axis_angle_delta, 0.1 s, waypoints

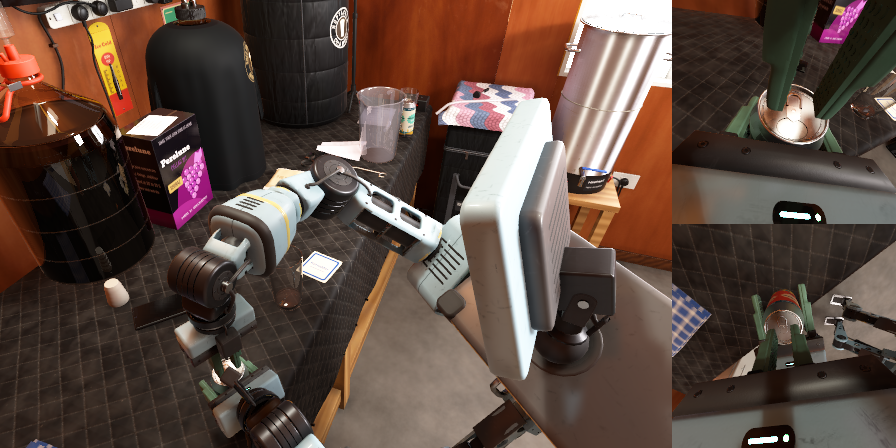R 577 -246 170, 0 0 -100, -95 -31 0, 20. L 588 -278 100, 28 -89 -37, -95 -30 0, 65. Camera 578 208 789, -32 -72 -61, -91 41 0

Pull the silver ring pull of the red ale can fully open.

right position: 0.0 0.0 -0.1; rotation: 0.36 -0.51 0.78 0.4
left position: 0.0 0.0 -0.6; rotation: 0.24 0.94 0.25 0.5; gripper: 5.9
